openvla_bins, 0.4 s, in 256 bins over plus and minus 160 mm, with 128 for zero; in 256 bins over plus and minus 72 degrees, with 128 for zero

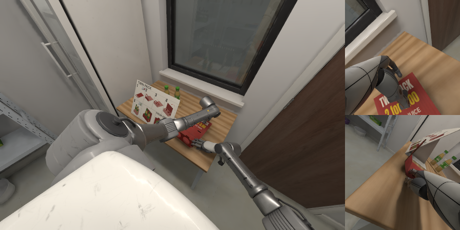R 223 271 851, -3 64 77, -75 -52 41, 39, tips 30 104 101, 29 155 104, 5 165 110, -19 156 105. L 272 54 955, -16 78 61, -69 36 -63, 24, tips 15 -22 122, 17 -79 124, 7 -47 80, -10 -43 72. Base. Head 45 48. Camera 797, 0 -67 -74

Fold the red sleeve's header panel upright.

128 128 128 128 128 128 61 128 128 128 128 128 128 128 128 128 128 128 128 108 135 122 128 127 128 54 128 126 128 128 130 128 128 128 128 128 128 128 128 128 128 128 128
